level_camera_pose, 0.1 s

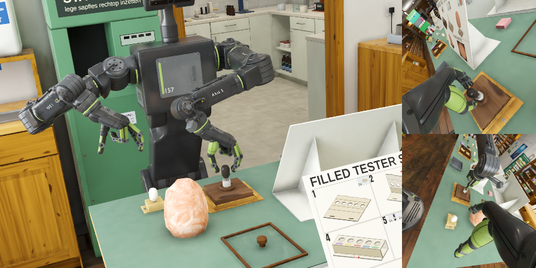R -284 471 1320, 1 100 0, 100 -1 0, 96, tips 16 -12 123, 24 105 124, 6 106 125, -10 40 66, -21 39 60. L 15 577 1353, 0 100 0, -100 0 -3, 34, tips 15 -22 124, 25 -71 125, 6 -71 126, -10 -41 58, -22 -41 53. Base. Camera 676, -3 32 95, 99 10 0
R429618580501600500600499500096t500500500i500500500m500500500r500500500l500500500 L504644588500600500400500497034t500500500i500500500m500500500r500500500l500500500 B500500500

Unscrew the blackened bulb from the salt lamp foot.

Ri501500500l500501500 L504644588500600500406500534035t500501500i499500500m500499500r500501505l501502505
